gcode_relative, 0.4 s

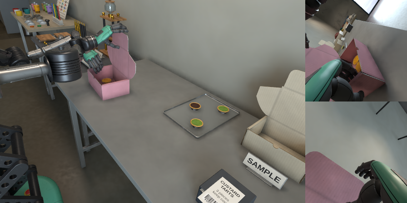R 684 142 297, 91 0 -42, 42 -2 91, 77, tips 15 1 124, 21 92 126, 4 92 125, -13 93 121, -28 94 107. L 588 306 73, 31 -16 -94, -5 98 -19, 32, tips 15 -23 124, 21 -70 125, 4 -71 125, -13 -71 121, -28 -73 109. Base. Camera 241 -810 594, 48 69 -54, 84 -54 5

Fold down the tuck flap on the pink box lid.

T1 G91 G1 X9.5 Y-0.2 Z-4.4 A0.0 B0.0 C0.0 S76.8
T2 G91 G1 X0.0 Y0.0 Z0.0 A0.0 B0.0 C0.0 S31.9
